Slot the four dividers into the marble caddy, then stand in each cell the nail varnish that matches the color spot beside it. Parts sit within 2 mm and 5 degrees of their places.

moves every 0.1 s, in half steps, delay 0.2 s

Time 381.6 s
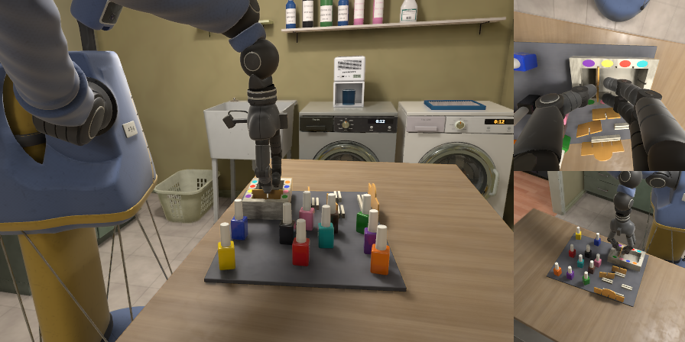C517 R505566452504599509523490597010t500483676i515516678m485516678e426460369

R557490486500564500500
R559492485500566500500
R559496485500566500500
R557498486500566500500e533502513
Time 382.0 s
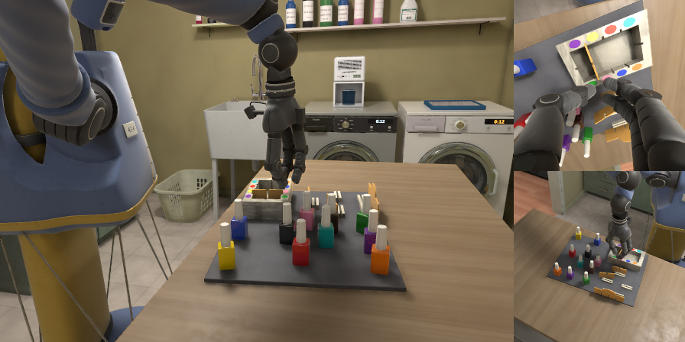C517 R517564449506600507563491577011t500482677i515516678m485516678e432457372

R554500486500564500500e536506513
R554504486500562500500e536506513
R547508488500554500500e532506514
R539510491499544498500e528508511
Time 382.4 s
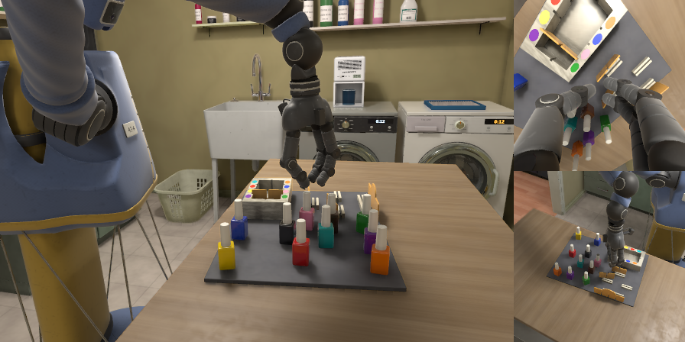C517 R530564445507600504591492540011t500482677i515516678m485516678e439456376

R525510494499530498500
R511514498499516498500
R503510501
R499504503
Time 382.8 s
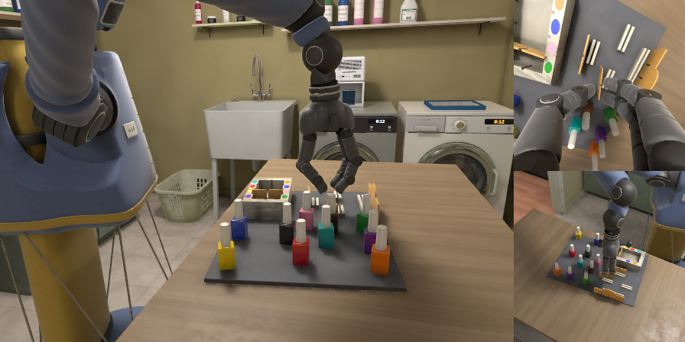C517 R537567443508600502599492512011t500482677i515516678m485516678e444457378

R499498503500500500500
hold
hold
R498506501
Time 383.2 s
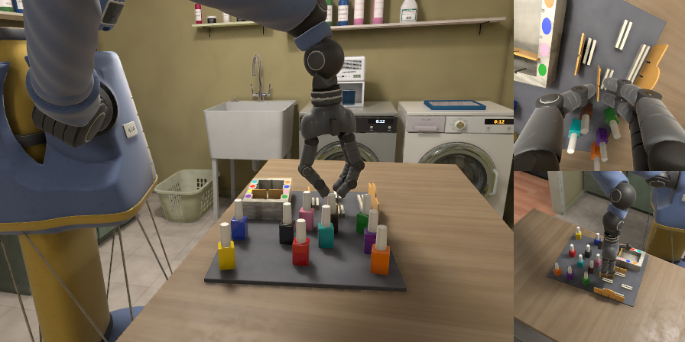C517 R538568443508600502599492511011t500482677i515516678m485516678e445457379

R498514501499500498500
R498522501
R498524501
R498522501
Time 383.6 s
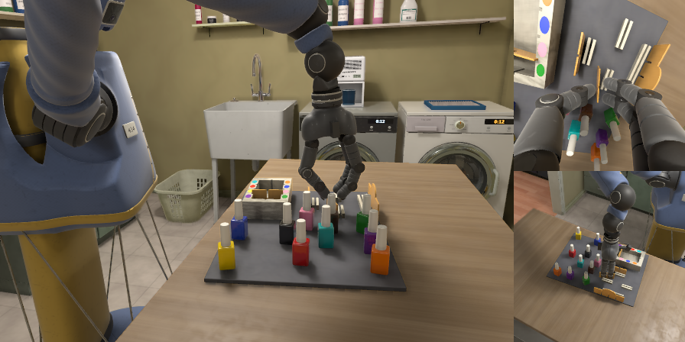C517 R538570443509600501599491511011t500482677i515516678m485516678e445458378

R499514503
hold
hold
hold
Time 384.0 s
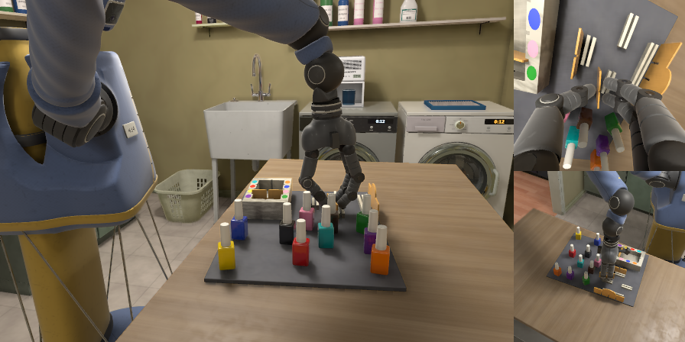C517 R538575443509600501599491511011t500482677i515516678m485516678e447460378

Rt500505500i500496500m500496500
hold
Rt500505500
Rt500505500i500496500m500496500
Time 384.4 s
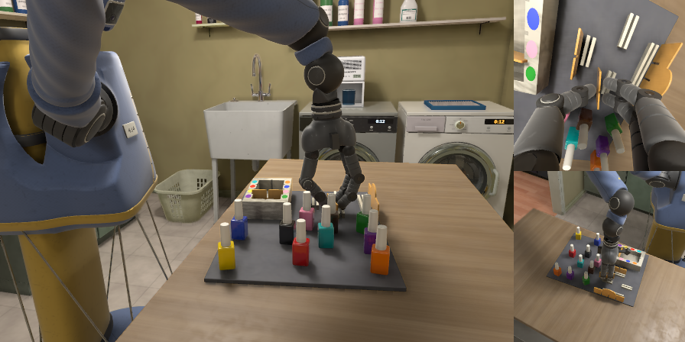C517 R538575443509600501599491511006t500486677i515514678m485514678e446460378

Rt500505500i500496500m500496500
Rt500501500i500496500m500496500
R497498502t500504498i500498499m500498499
Rt500512494i500492496m500492496
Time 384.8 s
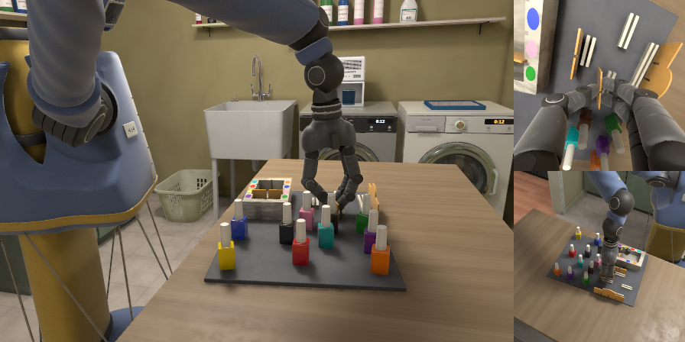C517 R538575443509600501599491511000t500489677i515511678m485511678e446460378

Rt500520490i500487494m500487494
Rt500521489i500486493m500486493
R498490501i500485493m500485493
R497480502
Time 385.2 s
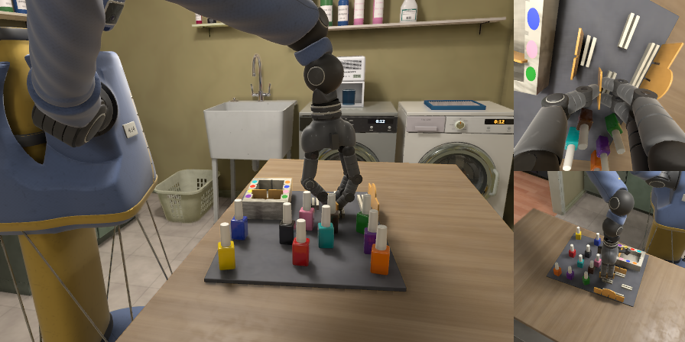C517 R538575443509600501599491511000t500491676i515510677m485510677e446460378

R490464506500492500500
R479446512499480498500
R466440521497464499500
R453446526497450499500e470486493
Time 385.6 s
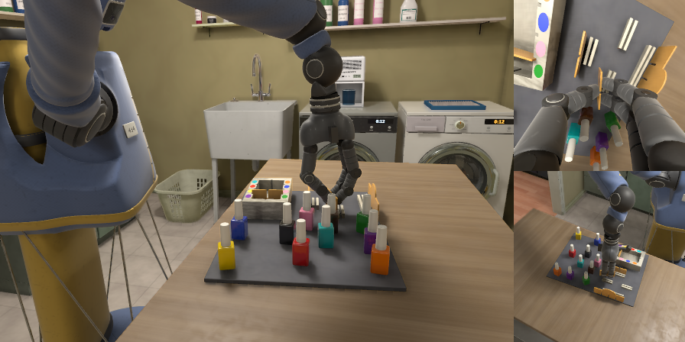C517 R536569444509600502598491518000t500491676i515510677m485510677e443457378

R446460530497440499500
R441470531497438499500
R442478532497438499500
R442484532497438499500
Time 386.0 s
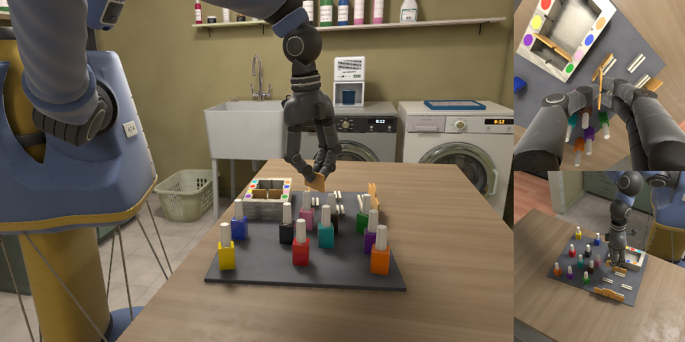C517 R526560449509600503583490555000t500491676i515510677m485510677e436453377

R442490532497436499500e476506484
R441494531499438498500
R445498529499440498500
R448502527499446498500
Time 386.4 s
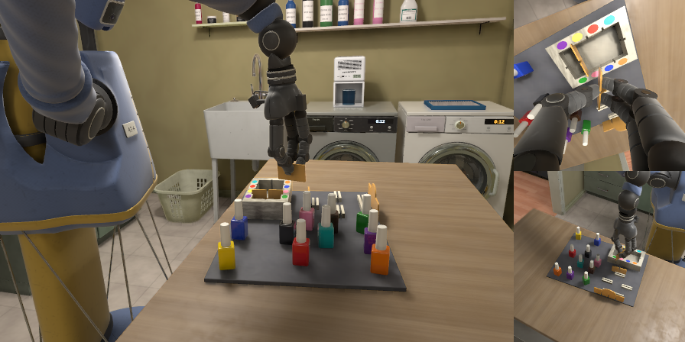C517 R514558456509599505550491586000t500491676i515510677m485510677e430453375

R459508525499456498500
R469514519500468500500
R481516511500480500500
R490516506
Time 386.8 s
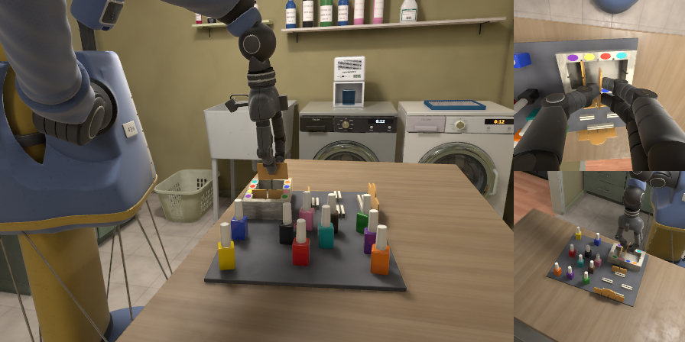C517 R505560461509599507519491598000t500491676i515510677m485510677e427453373

R497512502500498500500
hold
hold
R498496504
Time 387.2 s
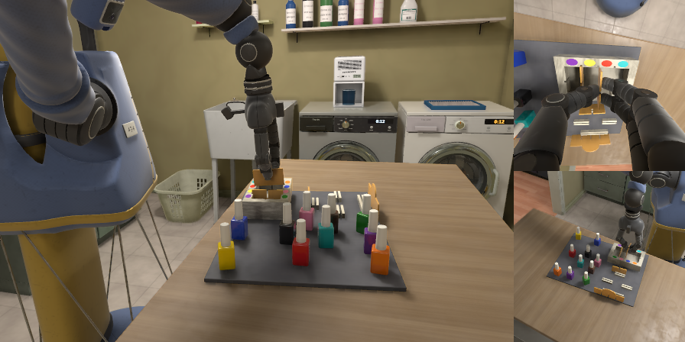C517 R504563461508599508515491599000t500491676i515510677m485510677e428454373

hold
R498498501
R497502499501500502500
R497502499
R497502499
R498502501
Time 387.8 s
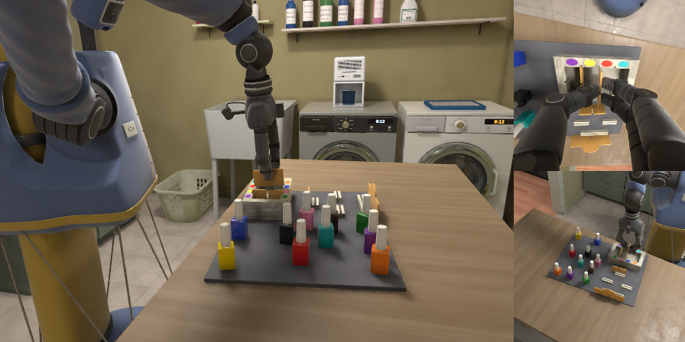C517 R504564461507599508515491598000t500491676i515510677m485510677e428455372

R497502502
R497502502
R495500503
R495500503499500503500
